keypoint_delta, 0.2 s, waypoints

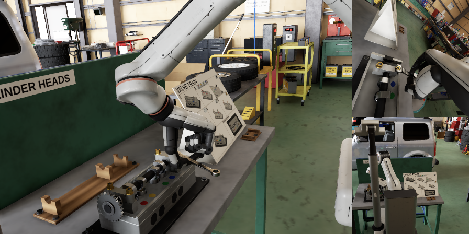R 15 368 748, 6 100 1, 79 -5 61, 0, tips 24 52 153, 26 82 156, 9 64 89, -14 61 79, -31 59 72. Base. Camera 476, -2 29 96, 100 6 0

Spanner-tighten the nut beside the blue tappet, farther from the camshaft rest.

R499499499496500497503500502t502509496i502488494m500500500r500500500l501500500 B500500500
